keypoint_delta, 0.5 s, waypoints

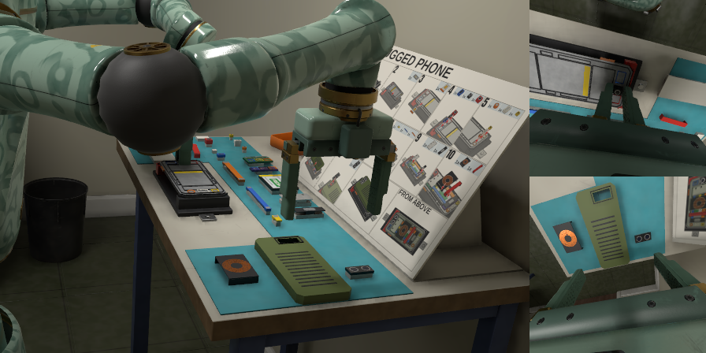R 114 293 752, 1 100 0, 94 -1 34, 110. L -111 360 1104, 0 100 0, -35 0 94, 17. Base. Camera 403, 3 33 94, 100 -10 0

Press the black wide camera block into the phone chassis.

R500500500 L501485507499500505502500496 B500500500
